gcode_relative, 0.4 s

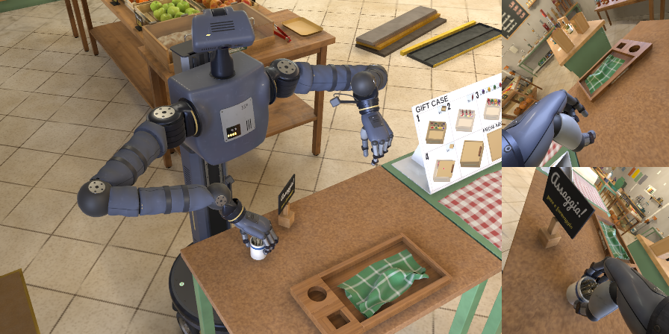R 408 -155 44, 0 0 -100, 67 74 0, 41, tips 15 19 124, 21 74 126, 3 75 125, -12 68 121, -28 70 109. L 465 234 203, 0 0 -100, -96 29 0, 17, tips 15 -24 124, 15 -69 125, 7 -43 74, -10 -40 66, -21 -39 59. Base. Camera 1248 -795 1169, -63 47 -62, 61 79 -3

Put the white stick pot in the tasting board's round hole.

T1 G91 G1 X1.6 Y0.3 Z20.5 A0.0 B0.0 C0.0 S25.8
T2 G91 G1 X0.0 Y0.0 Z0.0 A0.0 B0.0 C0.0 S17.5
